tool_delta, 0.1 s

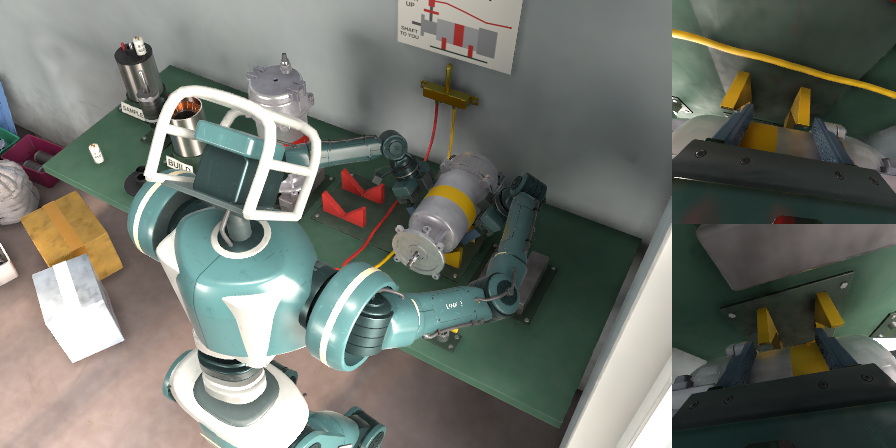R 263 1249 1085, -46 85 26, -54 -4 -84, 82. L 166 1258 1146, 45 84 -30, 53 3 85, 81. Base. Camera 1328, -4 75 66, 100 6 0

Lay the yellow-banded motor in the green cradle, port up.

R475500498504496497501 L474494497498497499501 B500500500
